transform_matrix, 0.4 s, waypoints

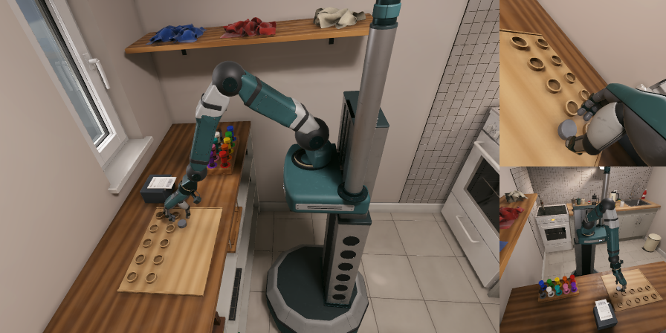R 571 141 55, 0 0 -100, 97 24 0, 41, tips 15 18 124, 21 74 125, 4 75 125. Base. Camera 118 817 870, 16 -76 -62, -99 -13 -10
matrix: -0.238 0.971 -0.003 0.571 0.971 0.238 -0.001 0.141 0.000 -0.003 -1.000 0.055; gripper: 0.041; thumb: 0.015 0.018 0.124; index: 0.021 0.074 0.125; middle: 0.004 0.075 0.125
base: 0.000 0.000 0.000

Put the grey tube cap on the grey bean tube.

matrix: -0.247 0.969 -0.003 0.567 0.969 0.247 0.000 0.143 0.001 -0.003 -1.000 0.033; gripper: 0.042; thumb: 0.015 0.019 0.124; index: 0.021 0.075 0.125
